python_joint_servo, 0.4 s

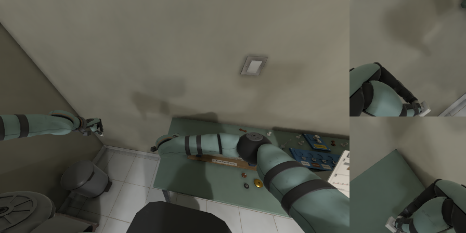R joints 76 6 -90 81 65 -108 136, 448 81 72, 8 -16 -98, 99 -6 9, 0, tips 13 34 104, 14 44 106, 6 37 53. L joints 46 107 -76 114 61 -26 62, 401 479 158, 0 0 -100, -100 -7 0, 0, tips 13 -32 104, 14 -42 105, 6 -38 52. Torso joints 294. Base. Head 11 41. Camera 114 19 644, 68 15 -71, 20 -98 -1
right.servo_j([1.333, 0.102, -1.579, 1.415, 1.140, -1.883, 2.369])
right.gripper.move(0.000)
right.move_thumb(0.013, 0.034, 0.104)
right.move_index(0.014, 0.044, 0.106)
right.move_middle(0.006, 0.037, 0.053)
left.servo_j([0.803, 1.872, -1.321, 1.997, 1.068, -0.449, 1.081])
left.gripper.move(0.000)
left.move_thumb(0.013, -0.032, 0.104)
left.move_index(0.014, -0.042, 0.105)
left.move_middle(0.006, -0.038, 0.052)
torso.move(0.294)
base.move(0.000, 0.000, 0.000)
head.move(0.199, 0.720)

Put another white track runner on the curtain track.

right.servo_j([1.329, 0.125, -1.581, 1.440, 1.137, -1.885, 2.372])
right.move_thumb(0.015, 0.043, 0.101)
right.move_index(0.015, 0.036, 0.103)
left.move_thumb(0.015, -0.039, 0.102)
left.move_index(0.015, -0.036, 0.103)
head.move(0.198, 0.720)
